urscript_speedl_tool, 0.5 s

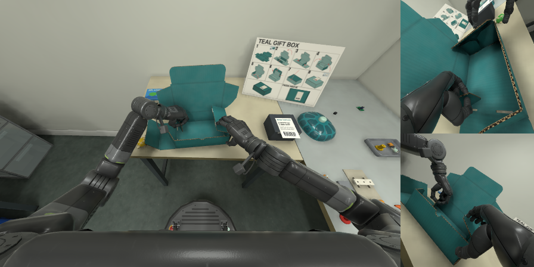R 99 463 327, -31 81 51, -41 -59 69, 77, tips 15 2 124, 21 95 125, 4 92 125, -12 92 122, -27 90 109. L -95 520 416, 3 99 14, -84 10 -53, 0, tips 16 -36 106, 19 -50 108, 6 -46 60, -10 -43 56, -22 -42 51. Base. Head 0 52. Camera 557, 0 82 57, 100 0 0

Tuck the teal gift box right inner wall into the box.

speedl(in_tool([-0.007, -0.015, 0.006, 0.27, 0.28, -0.47]), a=5) # right
rq_move(56) # right
set_thumb([0.000, 0.000, 0.000]) # right
set_index([0.000, -0.005, 0.002]) # right
set_middle([0.000, 0.000, 0.000]) # right
set_ring([0.000, 0.000, 0.000]) # right
set_little([0.000, 0.000, 0.000]) # right
speedl(in_tool([0.000, -0.001, 0.000, 0.00, 0.00, 0.00]), a=5) # left
rq_move(254) # left
set_thumb([0.000, 0.000, 0.000]) # left
set_index([0.000, 0.000, 0.000]) # left
set_middle([0.000, 0.000, 0.000]) # left
set_ring([0.000, 0.000, 0.000]) # left
set_little([0.000, 0.000, 0.000]) # left
set_base([0.000, 0.000, 0.000])
set_head([0.00, 0.00])
